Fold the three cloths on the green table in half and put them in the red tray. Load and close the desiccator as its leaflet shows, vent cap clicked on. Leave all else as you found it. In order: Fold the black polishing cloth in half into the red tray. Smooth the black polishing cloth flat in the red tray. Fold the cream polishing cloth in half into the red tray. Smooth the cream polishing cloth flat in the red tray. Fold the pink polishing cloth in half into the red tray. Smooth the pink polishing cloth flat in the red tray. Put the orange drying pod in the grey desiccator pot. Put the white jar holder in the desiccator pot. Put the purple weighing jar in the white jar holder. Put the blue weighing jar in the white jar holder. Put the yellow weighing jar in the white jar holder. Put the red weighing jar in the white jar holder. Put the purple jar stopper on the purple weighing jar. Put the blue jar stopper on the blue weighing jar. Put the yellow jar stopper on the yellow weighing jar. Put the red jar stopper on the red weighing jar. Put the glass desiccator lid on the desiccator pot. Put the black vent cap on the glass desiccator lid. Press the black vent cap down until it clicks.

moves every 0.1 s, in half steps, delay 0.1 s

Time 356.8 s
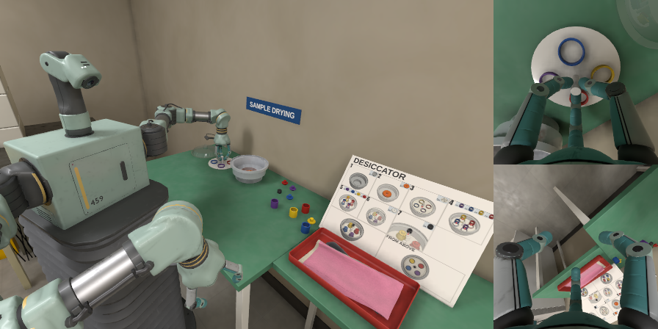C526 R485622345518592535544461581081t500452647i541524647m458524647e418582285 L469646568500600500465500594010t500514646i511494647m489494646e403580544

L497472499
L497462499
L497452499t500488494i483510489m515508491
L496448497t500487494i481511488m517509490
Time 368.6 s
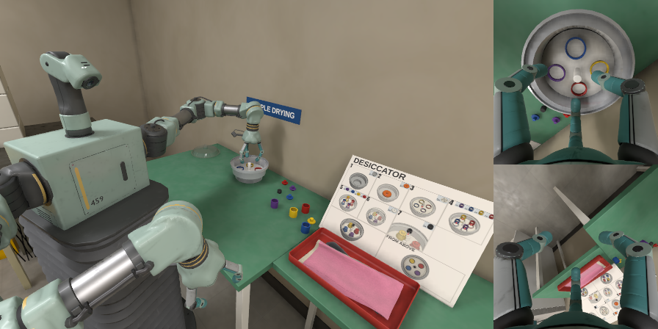C526 R485622345518592535544461581081t500452647i541524647m458524647e418582284 L508627529495600499465499593069t500536647i549472647m469482647e441570541

L525484426501494497500
L528494418501492497500
L528500418499492498500
L528502418499492498500
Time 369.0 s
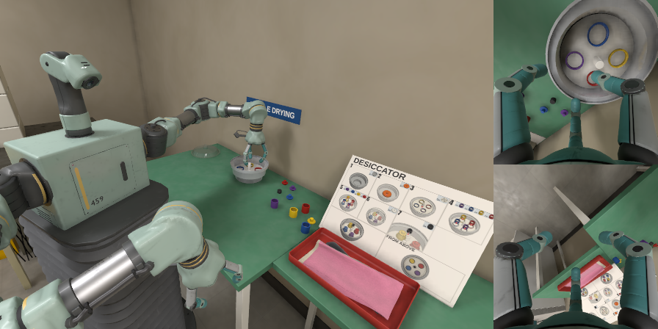C526 R485622345518592535544461581081t500452647i541524647m458524647e418582285 L513625516496600499461499592069t500536647i549472647m469482647e447571540

L528504418501494497500
L528502418501494497500
L528502418501494497500
L528502418499492498500
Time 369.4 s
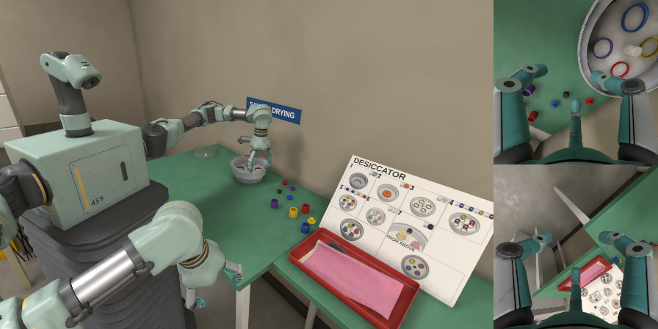C526 R485622345518592535544461581081t500452647i541524647m458524647e418582285 L518626502498600500457499590069t500536647i549472647m469482647e456574536

L528502418501492497500
L528502418
L528502418501494497500
L526504419499494498500
